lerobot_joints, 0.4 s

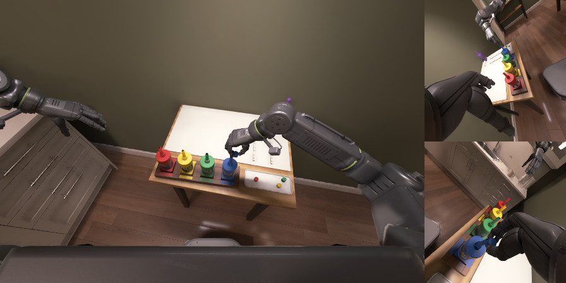R joints 43 44 -55 115 77 -69 -27, 421 -82 1062, -1 -1 -100, 12 99 -1, 11, tips 12 26 104, 21 49 106, 6 50 105, -8 35 47, -18 35 43. L joints -49 98 42 95 130 -68 -73, 437 392 1167, 0 1 -100, -26 97 0, 81, tips 13 10 103, 18 -89 104, 3 -90 105, -11 -90 102, -24 -88 86. Torso joints 898. Base. Head 0 55. Camera 126 2 1557, 57 0 -82, 0 -100 0
{"right_j1.pos": 42.8, "right_j2.pos": 44.3, "right_j3.pos": -54.6, "right_j4.pos": 115.1, "right_j5.pos": 76.5, "right_j6.pos": -68.9, "right_j7.pos": -27.2, "right_grip.pos": 14, "right_thumb_x.pos": 12.4, "right_thumb_y.pos": 25.7, "right_thumb_z.pos": 104.1, "right_index_x.pos": 21.1, "right_index_y.pos": 48.7, "right_index_z.pos": 105.8, "right_middle_x.pos": 5.6, "right_middle_y.pos": 50.2, "right_middle_z.pos": 104.9, "right_ring_x.pos": -8.2, "right_ring_y.pos": 34.8, "right_ring_z.pos": 47.4, "right_little_x.pos": -18.3, "right_little_y.pos": 35.2, "right_little_z.pos": 42.9, "left_j1.pos": -48.9, "left_j2.pos": 98.0, "left_j3.pos": 41.9, "left_j4.pos": 95.4, "left_j5.pos": 129.7, "left_j6.pos": -68.2, "left_j7.pos": -73.5, "left_grip.pos": 100, "left_thumb_x.pos": 12.7, "left_thumb_y.pos": 10.4, "left_thumb_z.pos": 103.3, "left_index_x.pos": 17.7, "left_index_y.pos": -89.1, "left_index_z.pos": 104.2, "left_middle_x.pos": 3.4, "left_middle_y.pos": -89.6, "left_middle_z.pos": 105.2, "left_ring_x.pos": -10.5, "left_ring_y.pos": -90.1, "left_ring_z.pos": 102.1, "left_little_x.pos": -23.7, "left_little_y.pos": -87.9, "left_little_z.pos": 85.7, "t1.pos": 897.8, "forward.pos": 0.0, "left.pos": 0.0, "turn_left.pos": 0.0, "pan.pos": 0.0, "tilt.pos": 55.0}

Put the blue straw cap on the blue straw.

{"right_j1.pos": 43.4, "right_j2.pos": 42.5, "right_j3.pos": -55.9, "right_j4.pos": 114.7, "right_j5.pos": 75.1, "right_j6.pos": -68.4, "right_j7.pos": -25.7, "right_grip.pos": 0, "right_thumb_x.pos": 15.4, "right_thumb_y.pos": 39.7, "right_thumb_z.pos": 99.1, "right_index_x.pos": 18.5, "right_index_y.pos": 40.6, "right_index_z.pos": 102.5, "right_middle_x.pos": 4.9, "right_middle_y.pos": 44.1, "right_middle_z.pos": 102.5, "right_ring_x.pos": -8.2, "right_ring_y.pos": 35.8, "right_ring_z.pos": 46.4, "right_little_x.pos": -18.1, "right_little_y.pos": 35.2, "right_little_z.pos": 42.7, "left_j1.pos": -48.9, "left_j2.pos": 98.0, "left_j3.pos": 41.9, "left_j4.pos": 95.4, "left_j5.pos": 129.8, "left_j6.pos": -68.2, "left_j7.pos": -73.5, "left_grip.pos": 100, "left_thumb_x.pos": 12.7, "left_thumb_y.pos": 10.4, "left_thumb_z.pos": 103.3, "left_index_x.pos": 17.7, "left_index_y.pos": -89.1, "left_index_z.pos": 104.2, "left_middle_x.pos": 3.4, "left_middle_y.pos": -89.6, "left_middle_z.pos": 105.2, "left_ring_x.pos": -10.5, "left_ring_y.pos": -90.1, "left_ring_z.pos": 102.1, "left_little_x.pos": -23.7, "left_little_y.pos": -87.9, "left_little_z.pos": 85.7, "t1.pos": 897.8, "forward.pos": 0.1, "left.pos": 0.1, "turn_left.pos": 0.0, "pan.pos": 0.0, "tilt.pos": 55.0}
